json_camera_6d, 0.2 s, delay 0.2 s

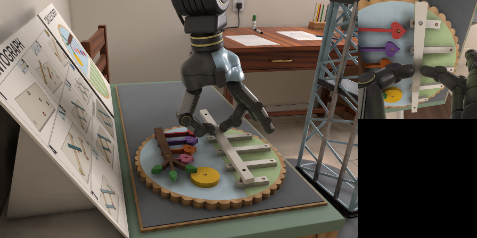R 80 25 679, 15 88 45, 96 -24 14, 8, tips 0 -17 158, 30 99 175, 0 15 160, -30 99 175. Camera 1123, 2 -91 -42
{"arm": {"position": [0.080, 0.025, 0.679], "rotation": [-0.228, -0.407, 0.884, 0.961, -0.238, 0.138], "gripper": 0.008, "thumb": [0.000, -0.017, 0.158], "index": [0.030, 0.099, 0.175], "middle": [0.000, 0.015, 0.160], "ring": [-0.030, 0.099, 0.175]}}

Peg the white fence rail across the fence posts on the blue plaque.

{"arm": {"position": [0.078, 0.032, 0.680], "rotation": [-0.236, -0.407, 0.882, 0.959, -0.242, 0.145], "gripper": 0.000, "thumb": [0.000, -0.012, 0.155], "index": [0.030, 0.099, 0.175], "middle": [0.000, 0.007, 0.156], "ring": [-0.030, 0.099, 0.175]}}
